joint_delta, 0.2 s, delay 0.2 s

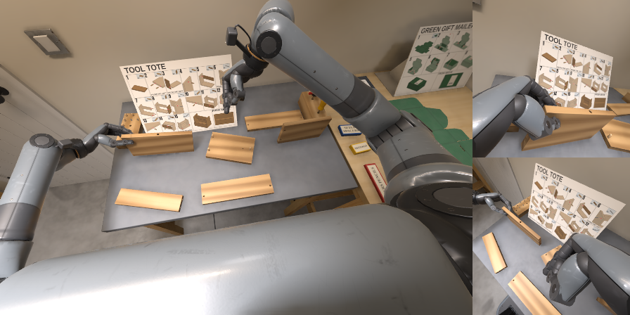R joints 41 45 -32 120 78 -93 59, 467 -46 313, -57 27 -77, 81 33 -48, 0, tips 23 43 81, 23 47 124, 6 44 75, -13 40 67. L joints -1 47 0 92 102 -52 1, 541 320 145, 1 -82 -57, -100 -1 -1, 9, tips 17 -32 123, 24 -58 125, 6 -58 124, -14 -58 120. Torso joints 844. Base. Head -9 62. Camera 113 -10 699, 46 -7 -89, -16 -99 0

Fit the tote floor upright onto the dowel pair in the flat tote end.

R499501501501500500500500t501500499i500501500m500500500r500500500 L481588439672309578710491t506461480i498524488m500513494r500504498 B500500500
